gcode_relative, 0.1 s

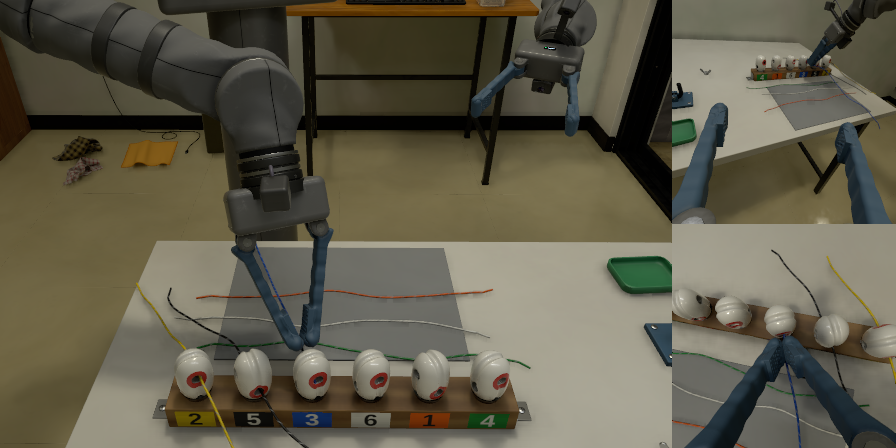R 706 -69 76, 49 3 -87, 5 -100 0, 0. L 444 334 161, 68 -68 -27, -71 -71 0, 124. Camera 1130 -154 520, -79 23 -57, 28 96 0

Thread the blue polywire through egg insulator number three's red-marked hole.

T1 G91 G1 X0.0 Y0.0 Z0.0 A0.0 B0.0 C0.0 S28.0
